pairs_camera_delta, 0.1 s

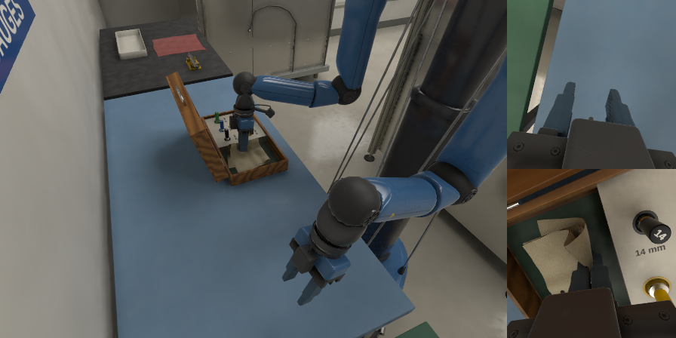R -37 -78 1019, -5 82 57, -23 -57 79, 7. L 86 225 558, -30 79 53, -48 -61 64, 42. Base. Camera 691, -1 -72 -69

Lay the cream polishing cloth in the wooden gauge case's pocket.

R: position x=+4 y=+4 z=-3 rotation rx=-0.5 ry=-1.1 rz=-1.0 grip=-3 | L: position x=+0 y=+0 z=+0 | base forward=+0 left=+0 turn_left=+0.0
